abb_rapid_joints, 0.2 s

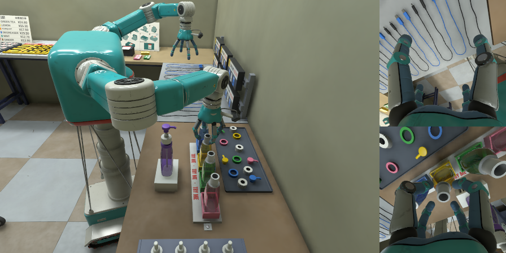R joints 62 96 -59 116 100 -84 -142, 380 -432 162, 0 0 -100, -100 3 0, 49, tips 0 -31 123, 32 0 123, 0 31 123, -32 0 123. L joints 105 49 -74 91 -70 97 -25, 464 139 293, 0 0 -100, 0 -100 0, 126, tips 0 73 123, 73 0 123, 0 -73 123, -73 0 123. Torso joints 414. Base. Camera 118 -954 602, 28 77 -57, 95 -31 5
T_ROB_R: MoveAbsJ [61.9,96.2,-58.7,115.9,99.6,-83.9,-142.4], vmax, fine, tool0;
T_ROB_R: g_MoveTo 49.2;
T_ROB_R: Set_thumb [0.0,-31.2,122.8];
T_ROB_R: Set_index [31.5,0.0,122.9];
T_ROB_R: Set_middle [0.0,31.4,123.1];
T_ROB_R: Set_ring [-31.8,0.0,122.9];
T_ROB_L: MoveAbsJ [105.1,49.1,-74.3,90.8,-69.8,96.8,-24.6], vmax, fine, tool0;
T_ROB_L: g_MoveTo 126.1;
T_ROB_L: Set_thumb [0.0,72.7,123.1];
T_ROB_L: Set_index [72.8,0.0,123.1];
T_ROB_L: Set_middle [0.0,-72.8,123.1];
T_ROB_L: Set_ring [-72.8,0.0,123.1];
Set_torso [414.0];
Set_base [0.0,0.0,0.0];

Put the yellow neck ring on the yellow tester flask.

T_ROB_R: MoveAbsJ [64.6,95.1,-57.3,114.2,101.2,-87.6,-135.2], vmax, fine, tool0;
T_ROB_R: g_MoveTo 49.0;
T_ROB_R: Set_thumb [0.0,-31.3,122.8];
T_ROB_R: Set_index [32.5,0.0,122.6];
T_ROB_R: Set_middle [0.0,31.8,122.9];
T_ROB_R: Set_ring [-32.3,0.0,122.6];
T_ROB_L: MoveAbsJ [105.1,49.0,-74.3,90.6,-69.9,96.8,-24.7], vmax, fine, tool0;
Set_base [-0.1,0.0,0.0];
